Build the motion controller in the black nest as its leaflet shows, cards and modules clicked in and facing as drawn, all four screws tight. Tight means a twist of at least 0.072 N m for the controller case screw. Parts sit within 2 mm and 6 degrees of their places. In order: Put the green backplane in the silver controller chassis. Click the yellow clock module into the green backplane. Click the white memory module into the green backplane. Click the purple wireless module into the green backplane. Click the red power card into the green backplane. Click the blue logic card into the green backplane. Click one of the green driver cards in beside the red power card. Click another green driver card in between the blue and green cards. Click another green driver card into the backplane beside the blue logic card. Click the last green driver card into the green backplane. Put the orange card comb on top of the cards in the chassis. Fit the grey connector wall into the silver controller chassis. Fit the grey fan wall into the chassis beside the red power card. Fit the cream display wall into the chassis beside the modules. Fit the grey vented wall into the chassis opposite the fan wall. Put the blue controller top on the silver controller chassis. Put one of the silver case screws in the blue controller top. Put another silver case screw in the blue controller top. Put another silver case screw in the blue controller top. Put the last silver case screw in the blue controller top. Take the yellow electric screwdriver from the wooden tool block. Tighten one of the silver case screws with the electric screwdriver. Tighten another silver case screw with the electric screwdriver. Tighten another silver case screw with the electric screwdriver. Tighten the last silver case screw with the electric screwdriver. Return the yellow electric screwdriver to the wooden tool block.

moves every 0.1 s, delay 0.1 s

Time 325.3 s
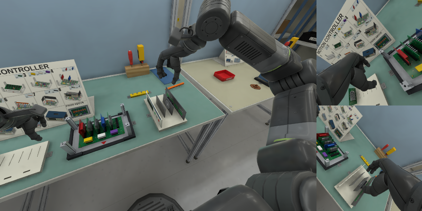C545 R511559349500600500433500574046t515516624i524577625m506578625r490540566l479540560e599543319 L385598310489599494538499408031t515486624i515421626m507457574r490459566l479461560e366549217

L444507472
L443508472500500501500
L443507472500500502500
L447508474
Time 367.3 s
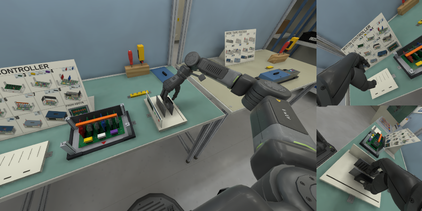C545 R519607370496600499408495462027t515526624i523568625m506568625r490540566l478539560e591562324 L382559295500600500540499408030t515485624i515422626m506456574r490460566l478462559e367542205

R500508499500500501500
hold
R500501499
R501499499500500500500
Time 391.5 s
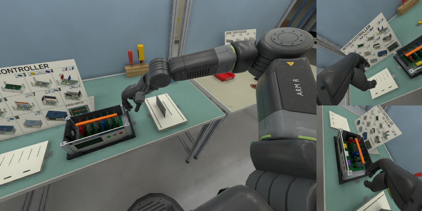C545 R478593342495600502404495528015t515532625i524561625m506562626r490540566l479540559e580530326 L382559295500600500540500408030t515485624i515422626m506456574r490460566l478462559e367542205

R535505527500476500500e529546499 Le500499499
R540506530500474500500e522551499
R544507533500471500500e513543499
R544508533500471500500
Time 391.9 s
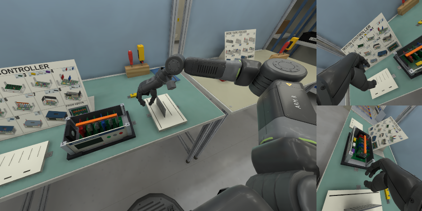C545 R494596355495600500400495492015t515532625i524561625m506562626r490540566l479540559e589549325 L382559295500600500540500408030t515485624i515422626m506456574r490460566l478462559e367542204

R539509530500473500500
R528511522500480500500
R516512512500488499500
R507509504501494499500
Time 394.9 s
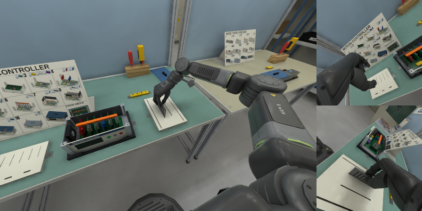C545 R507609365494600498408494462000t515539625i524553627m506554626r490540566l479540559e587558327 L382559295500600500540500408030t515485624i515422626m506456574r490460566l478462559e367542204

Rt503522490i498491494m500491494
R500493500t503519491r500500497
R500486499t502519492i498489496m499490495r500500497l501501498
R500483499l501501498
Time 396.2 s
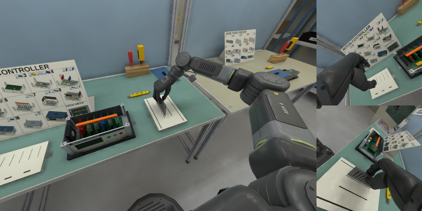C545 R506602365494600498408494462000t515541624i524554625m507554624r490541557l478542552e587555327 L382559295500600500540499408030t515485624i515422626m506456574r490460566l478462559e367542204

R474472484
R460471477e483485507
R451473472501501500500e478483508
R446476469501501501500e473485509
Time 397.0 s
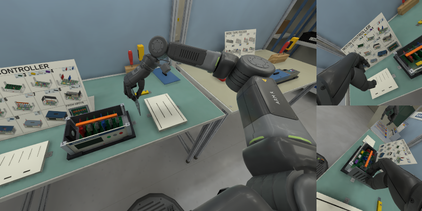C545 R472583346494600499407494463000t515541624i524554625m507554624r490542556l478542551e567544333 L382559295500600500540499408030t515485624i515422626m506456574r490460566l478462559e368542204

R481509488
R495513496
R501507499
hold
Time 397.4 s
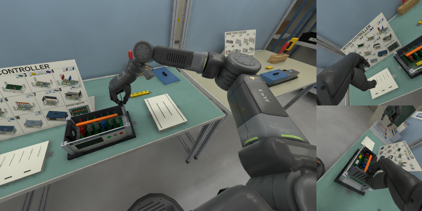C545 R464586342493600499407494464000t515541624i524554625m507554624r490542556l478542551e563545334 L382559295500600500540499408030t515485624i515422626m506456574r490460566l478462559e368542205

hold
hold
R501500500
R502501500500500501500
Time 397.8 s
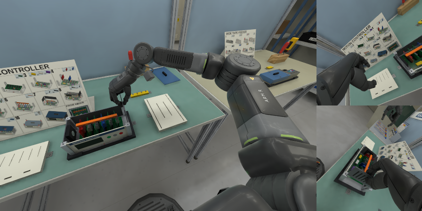C545 R464587341493600500407493463000t515541624i524554625m507554624r490542556l478542551e563545334 L382559295500600500540500408030t515485624i515422626m506456574r490460566l478462559e368542204

R502501500
R502500500
R502501500
R501502500
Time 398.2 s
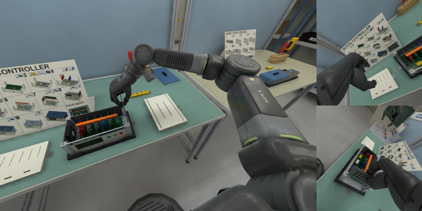C545 R464588342492600499407493463000t515541624i524554625m507554624r490542556l478542551e564546334 L382559295500600500540499408030t515485624i515422626m506456574r490460566l478462559e367542204

R501504499
R501504499
R502503499
Rt503519493r500501499
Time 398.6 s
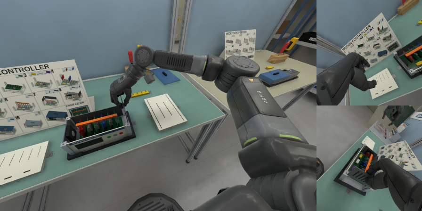C545 R464589342492600500407493464000t515541624i524554625m507554624r490542556l478542551e564547334 L382559295500600500540499408030t515485624i515422626m506456574r490460566l478462559e368542204

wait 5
R502498500
hold
hold
hold
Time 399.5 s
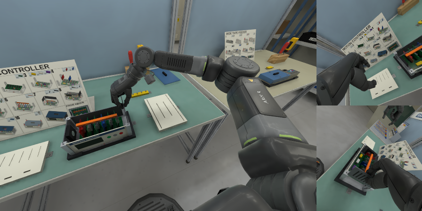C545 R464590342492600500407493463000t515541624i524554625m507554625r490543556l478542551e564547334 L382559295500600500540500408030t515485624i515422626m506456574r490460566l478462559e367542204

R501505499501500500500
R501512499
R501519499
R501521500e498506501
R501523499
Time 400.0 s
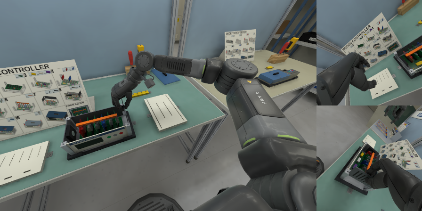C545 R464596342493600500407493464000t515541624i524554625m507554625r490543556l478542551e564550334 L382559295500600500540499408030t515485624i515422626m506456574r490460566l478462559e368542204

R501523499
R502521499
R502517500500500500500
R502512500
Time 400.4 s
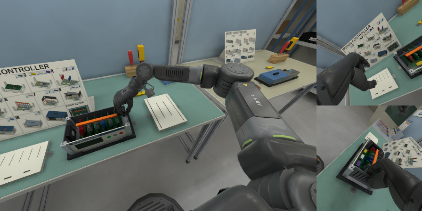C545 R464605342493600500407493463000t515541624i524554625m507554625r490543556l478542551e564554334 L382559295500600500540499408030t515485624i515422626m506456574r490460566l478462559e368542204

R501508499
R501504499
hold
hold
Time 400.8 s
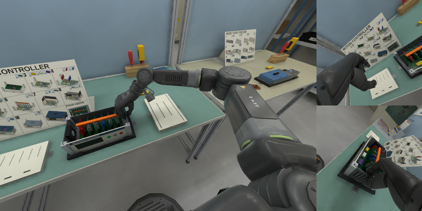C545 R464608342493600500407493463000t515542624i524554625m507554625r490543556l478542551e564556334 L382559295500600500540500408030t515485624i515422626m506456574r490460566l478462559e368542204

Rt501510496i499495498m499495498 L501491500
R501499500t500499500i500499500m500499500 L501483500
R502493500i500501500m500501500 L502479499
R502486500t500499500i500502500m500502500 L502482499
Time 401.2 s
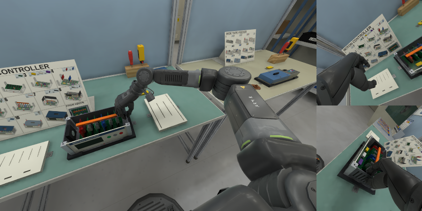C545 R464608342493600500407493463000t515540624i524555626m507555625r490543556l478542551e564555334 L382555295500600500540499408030t515485624i515422626m506456574r490460566l478462559e368540206

R502477499t500499500i500502500m500502500 L502488499
R501472499t500498500i500503500m500502500
R501475499t500494500i500505500m500505500r500499504l500499503e498486500
R501482499t500494500m500504500r500499503
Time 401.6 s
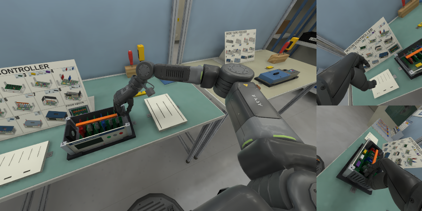C545 R464599342493600500407493463005t515538624i524558626m507558625r490543556l478542551e564551334 L382551295500600500540499408030t515485624i515422626m506456574r490460566l478462559e368539207

R501491500r500498507l501498506
R501496500i499501500m499501500r500499504l501499504
Rt500499500l500500503
Rr500500502l500500502
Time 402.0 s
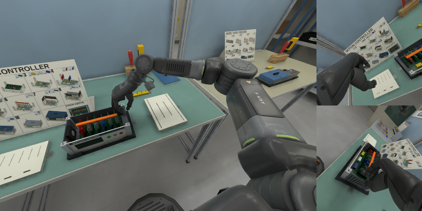C545 R464596342493600500407493463014t515533624i524561626m506562625r490541562l478540557e564549334 L382551295500600500540499408030t515485624i515422626m506456574r490460566l478462559e368539207

Rr500500502
Rr500500502
Rr500500502l501500501
B505501500
B515502500
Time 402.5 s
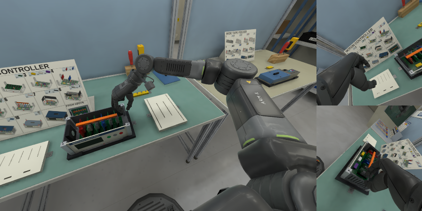C544 R464595342493600500407493463014t515533624i523561626m506562625r490541565l479540559e563549335 L382551295500600500540500408030t515485624i515422626m506456574r490460566l478462559e367539208

B526503500
B535505500
B544506500
B551507500
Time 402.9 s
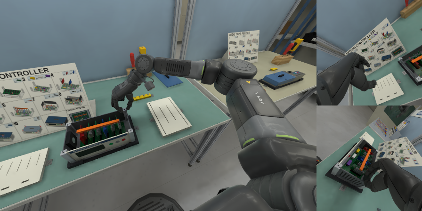C544 R464596342493600500407493463014t515533624i523561626m506562625r490541566l479540559e563549335 L381551296500600500540500408030t515485624i515422626m506456574r490460566l478462559e367539208

B556508501
B558508501
B559508500
B560509500
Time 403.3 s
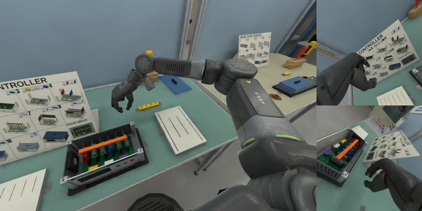C545 R464596342493600500407493463014t515533624i523561626m506562625r490541566l479540559e564549334 L382551295500600500540499408030t515485624i515422626m506456574r490460566l478462559e368539207

B558508500
B553507500
B547507500
B538506501
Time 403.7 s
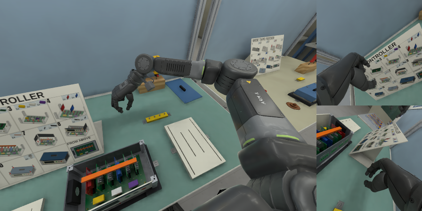C545 R465596341493600500407493463014t515533624i523561626m506562625r490541566l479540559e565549333 L382552295500600499540499408030t515485624i515422626m506456574r490460566l478462559e368539206

B529504501
B519502500
B509501500
hold
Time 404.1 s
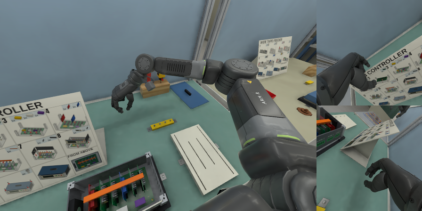C545 R465596341493600500407493463014t515533624i523561626m506562625r490541566l479540559e565549333 L382551294500600499540499408030t515485624i515422626m506456574r490460566l478462559e368539205

hold
hold
hold
hold
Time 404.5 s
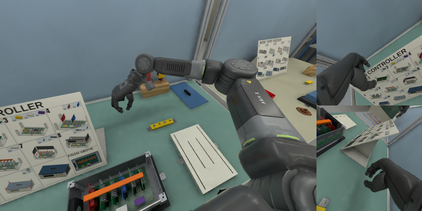C545 R464596342493600500407493463014t515533624i523561626m506562625r490541566l479540559e564549334 L382551295500600500540500408030t515485624i515422626m506456574r490460566l478462559e368539207

hold
hold
hold
R503490501500502500500 L499501493
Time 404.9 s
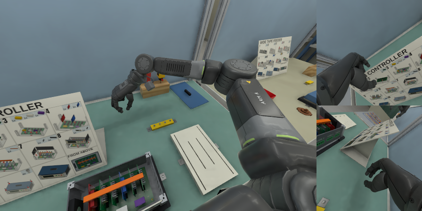C545 R464596342493600500407493463014t515533624i523561626m506562625r490541566l479540559e564549334 L382551295500600500540499408030t515485624i515422626m506456574r490460566l478462559e368539207

R506482504500505500500t500497500i500502500m500502500 L496504486
R516482511500514500500t500493500i500507500m500507500 L492507476
R527488517500524500500 L490510469
R534495522499531500500e536485489 L489511466
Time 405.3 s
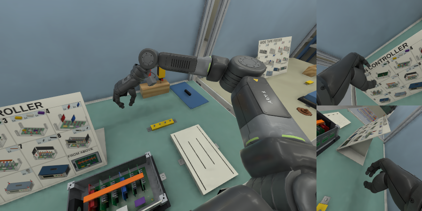C545 R470590346493600501402494482025t515527624i523567626m506567625r490541566l479540559e572545332 L378555287500600500540500408030t515485624i515422626m506456574r490460566l478462559e368544198

R536500524499534500500 L490510467
R536503525499534499500 L491508475500500500500
R536503525500533499500 L494505483
R535504525500533499500 L498502492
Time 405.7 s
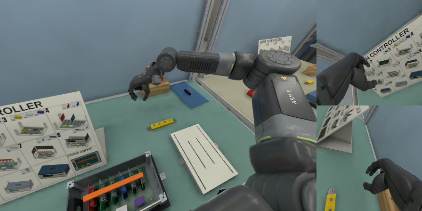C545 R485590356495600503405495529028t515526624i523568626m506569625r490541566l479540559e585540327 L374558276500600500540500408030t515485624i515422626m506456574r490460566l478462559e370550188

R535504526499534500500e519493489
R535504526499534500500e517494490 L501499500
R535504525499534500500e513497492
R536504525499534499500e510499494
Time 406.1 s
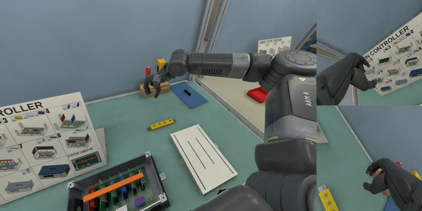C545 R499593367497600504429495570028t515526624i523568626m506569625r490541566l479540559e592539323 L374559275500600500540500408030t515485624i515422626m506456574r490460566l478462559e370550187

R536504526499534499500e507500496
R535503526500534499500e503499498
R535504525500534499500
R535504525499534500500
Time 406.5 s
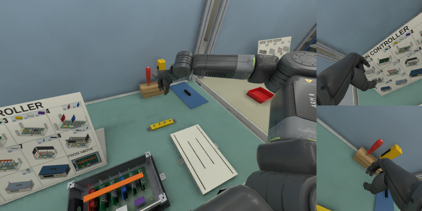C545 R514595378499600504470496595028t515526624i523568626m506569625r490541566l479540559e594539321 L374559275500600500540500408030t515485624i515422626m506456574r490460566l478462559e370550187

R535504526499534500500
R535505526499534500500e493499504
R535505525499534500500e491498505
R535504525499534500500e487498507
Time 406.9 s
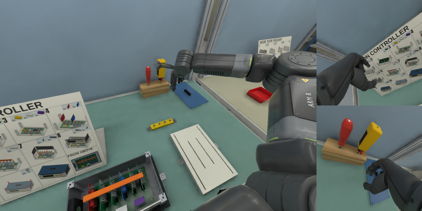C545 R528597388500600502518498598028t515526624i523568626m506569625r490541566l479540559e592539323 L374558275500600500540500408030t515485624i515422626m506456574r490460566l478462559e370550187

R535504526499534500500
R535505526499534500500
R535504525500533500500
R536508525500534500500
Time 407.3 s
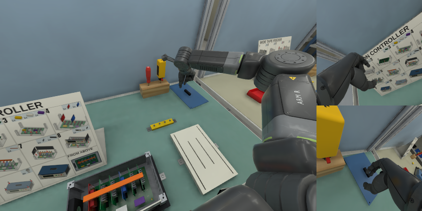C545 R543599399500600501563499578028t515526624i523568626m506569625r490541566l479540559e586540326 L374559275500600500540500408030t515485624i515422626m506456574r490460566l478462559e370550187

R533514523499532500500
R527525519499526500500e476511511
R519534514500518500500
R511532507501510499500
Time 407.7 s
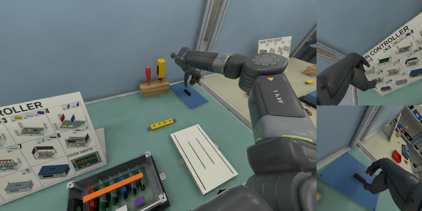C545 R554608407499600500587501549028t515526624i523568626m506569625r490541566l479540559e577545330 L374558275500600500540500408030t515485624i515422626m506456574r490460566l478462559e370550187

R504524502
R501512499
hold
hold
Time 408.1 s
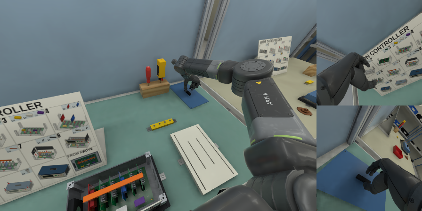C545 R555615408500600500589500546028t515526624i523568626m506569625r490541566l479540559e575548331 L374558275500600500540500408030t515485624i515422626m506456574r490460566l478462559e370550187

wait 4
R500499500
hold
hold
hold
R499504499
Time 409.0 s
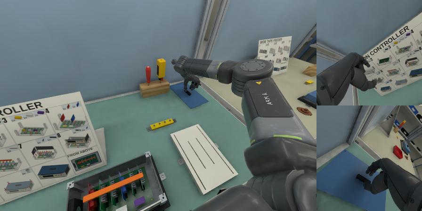C545 R555615408500600500589500546028t515526624i523568626m506569625r490541566l479540559e575549331 L374558275500600500540500408030t515485624i515422626m506456574r490460566l478462559e370550187

R499508500
R499510500
R500509500500500501500
R500509500
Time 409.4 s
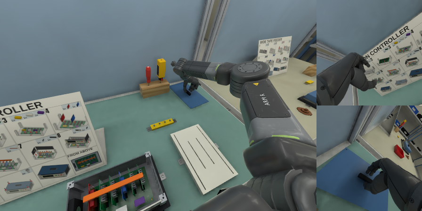C545 R554619408500600500589500546028t515526624i523568626m506569625r490541566l479540559e574551332 L374558275500600500540500408030t515485624i515422626m506456574r490460566l478462559e370550187

R500508500
R500504500
hold
hold
Rt500503500i501497500m500497500
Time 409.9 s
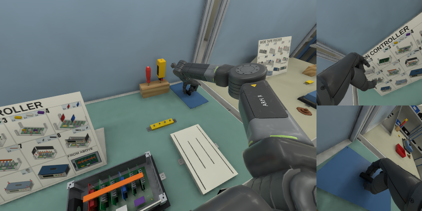C545 R554621408500600501589500546028t515526624i523568626m506569625r490541566l479540559e574552332 L374558275500600500540500408030t515485624i515422626m506456574r490460566l478462559e370550187

Rt500505500i500494500m500495500
Ri500494500m500495500
Rt500505500i500494500m500495500
Rt500504500i500493500m500495500
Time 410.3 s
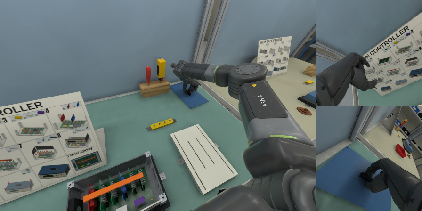C545 R554621408500600501589500546017t515531624i524563626m506563625r490541566l479540559e574552332 L374558275500600500540500408030t515485624i515422626m506456574r490460566l478462559e370550187

R500501499499500500500t500504500i500493500m500495500
Rt500504500i500493499m500495500
Rt500501500i500496499m500499500
Rt501508497i499494498m500496498r500500499
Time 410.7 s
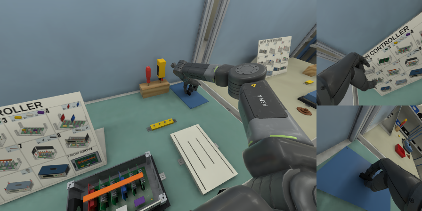C545 R554621408500600500589500546011t515533625i525559626m506559626r490541566l479540559e574552332 L374558275500600500540500408030t515485624i515422626m506456574r490460566l478462559e370550187

Rt502516494i498491496m500493496r500500497l500500497
R499500499t502520492i497489495m499491495
R500495499m499492496r500500497
R500488499t502519493i498488496m499491496r500500497l501501498
R500479498l501501498
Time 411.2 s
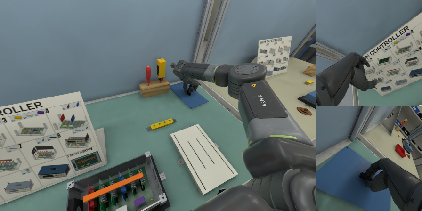C545 R554620408500600500589500546009t515535624i523558625m506558625r490541562l479540556e574551332 L374558275500600500540500408030t515485624i515422626m506456574r490460566l478462559e370550186

R499474495r500500497l501501498
R498468488i497489496l500500498e509482496
R497463483r500501497l500500498e512478494
R495462480
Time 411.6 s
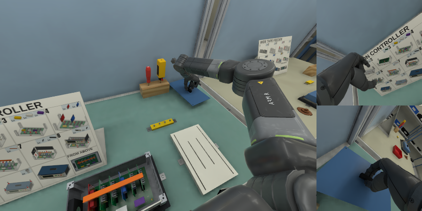C545 R553610405500600500589500546009t515534624i524558626m506559625r490541559l479541553e578545330 L374559275500600500540500408030t515485624i515422626m506456574r490460566l478462559e370550186

R495466479r500501498l500501498
R495476482
R497486485
R498494491r499501499
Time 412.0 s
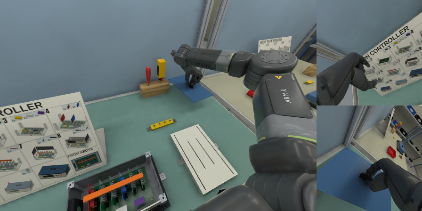C545 R551599398500600500589500546009t515534624i524558626m506558625r490542557l478542551e582540328 L374559275500600500540500408030t515485624i515422626m506456574r490460566l478462559e370550187

hold
hold
R501490499
R501479499
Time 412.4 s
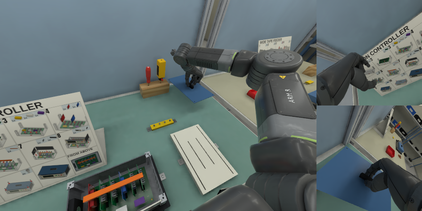C545 R551598396500600500589500546009t515534624i524558626m506558625r490542556l478542551e583539327 L374559275500600500540500408030t515485624i515422626m506456574r490460566l478462559e370550186

R500465499
R500455499e497482497
R500445498e497476494
R500440496e495475494
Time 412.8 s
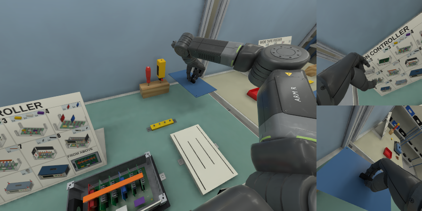C545 R551583396499600500589501546009t515534624i524558626m506558625r489542556l478542551e582533326 L374559275500600500540500408030t515485624i515422626m506456574r490460566l478462559e370550186

R497440489e496476493
R495450480e500475490
R493481474e507483490
R493515472e513498493
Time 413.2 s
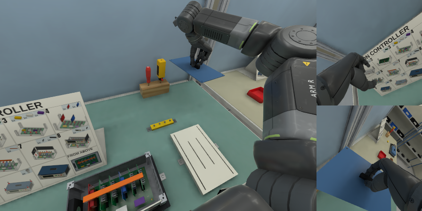C545 R549562391499600500589500546009t515534624i524558626m506558625r489542556l478542551e583523322 L374559275500600500540500408030t515485624i515422626m506456574r490460566l478462559e370550186

R496539481e513513499
R499545491e509518503
R500546498e505517504
R500542499e503515504
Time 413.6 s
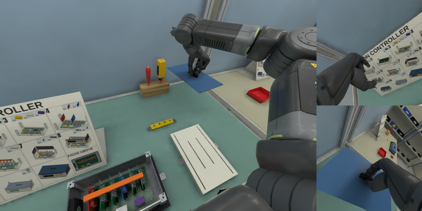C545 R547577384500600500589500546009t515534624i524558626m506558625r489542556l478542551e586529323 L374559275500600500540500408030t515485624i515422626m506456574r490460566l478462559e370550187

R500532499e501513504
R501520499e501508502
R501509499
R501502499
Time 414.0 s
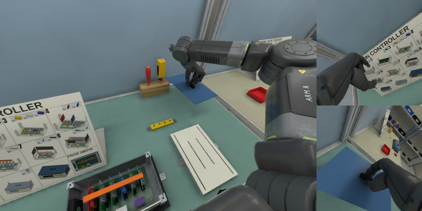C545 R547590384500600500589500546009t515534624i524558626m506558625r489542556l478542551e587533324 L374558275500600500540500408030t515485624i515422626m506456574r490460566l478462559e370550187

hold
hold
hold
B497500500
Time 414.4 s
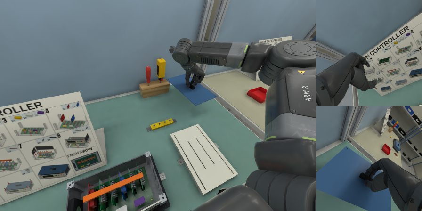C545 R547590384500600500589500546009t515534624i524558626m506558625r489542556l478542551e587533324 L374558275500600500540500408030t515485624i515422626m506456574r490460566l478462559e370550187

B489502500
B478503500
B467505499
B457506499
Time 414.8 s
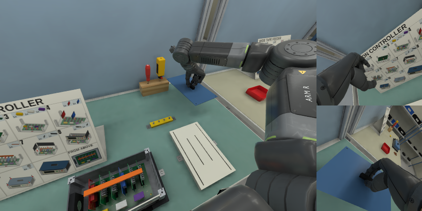C545 R548591383500600499589501546009t515534624i524558626m506558625r489542556l478542551e588533321 L374558274500600499540499408030t515485624i515422626m506456574r490460566l478462559e370550184

B449507499
B443508500
B438509500
B436509499
